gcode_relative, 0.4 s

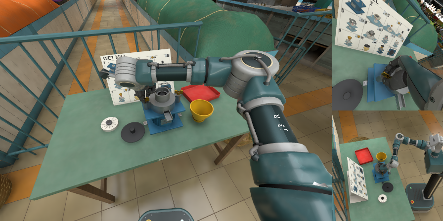R 563 71 187, 0 0 -100, 96 -28 0, 8, tips 16 35 124, 24 57 125, 6 59 125, -10 40 60, -21 40 54. Base. Head -3 47. Camera 133 -6 571, 67 -4 -74, -6 -100 0

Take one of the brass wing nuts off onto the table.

G91 G1 X0.4 Y-0.3 Z2.9 A0.0 B-0.4 C11.6 S0.0
M100 (ring) 0.1 0.9 -1.5
M100 (little) -0.3 1.3 -2.0
